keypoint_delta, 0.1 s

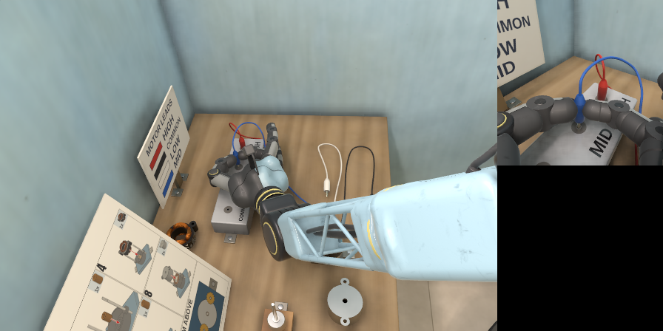R -116 656 624, -40 24 89, 91 3 40, 4, tips 0 -15 157, 30 95 177, 0 12 160, -30 97 176. Camera 725, -10 74 67, 99 13 0

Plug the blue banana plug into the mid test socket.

R502502495506503501497503497t500518489i500500500m500471480r500500500
